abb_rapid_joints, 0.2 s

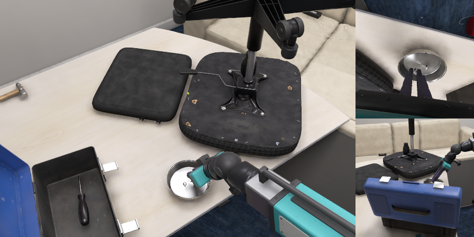R joints -5 73 63 0 -41 0, 751 60 53, 54 5 -84, -9 100 0, 12. Torso joints 685. Camera 239 413 1070, 56 -33 -76, -54 -84 -3
MoveAbsJ [-4.8,73.4,63.2,0.2,-40.6,-0.3], vmax, fine, tool0;
g_MoveTo 12.4;
Set_torso [685.3];

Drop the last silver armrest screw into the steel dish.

MoveAbsJ [-5.1,72.2,67.4,0.1,-39.5,0.0], vmax, fine, tool0;
g_MoveTo 8.8;
